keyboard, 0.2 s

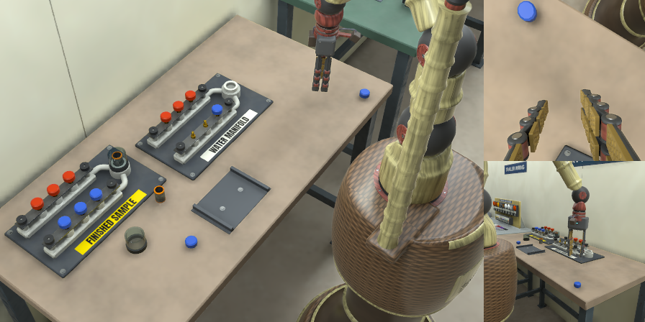R 226 1305 1450, -1 100 -1, -10 -1 -100, 45. Base. Camera 2297, 0 76 66, 100 0 0

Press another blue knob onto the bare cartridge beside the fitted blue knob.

> d46 f7 w14 q1
